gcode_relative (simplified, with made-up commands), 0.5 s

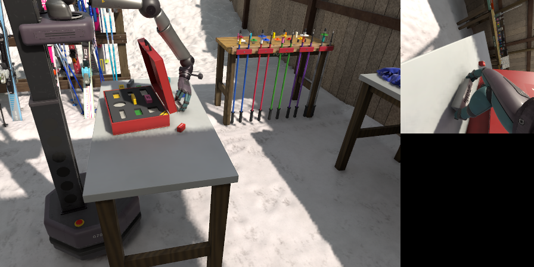R 519 -77 802, -50 -2 -87, 4 -100 0, 87, tips 15 -4 125, 24 97 126, 6 99 126, -10 40 66, -22 39 60. Base. Camera 83 -1382 1471, 34 78 -52, 92 -38 3

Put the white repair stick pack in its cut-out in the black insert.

G91 G1 X0.0 Y0.0 Z0.0 A0.0 B0.0 C0.0 S77.5
M100 (thumb) 0.3 8.3 0.9
M100 (index) 0.0 -3.8 -0.1
M100 (middle) -0.1 -4.3 -0.1
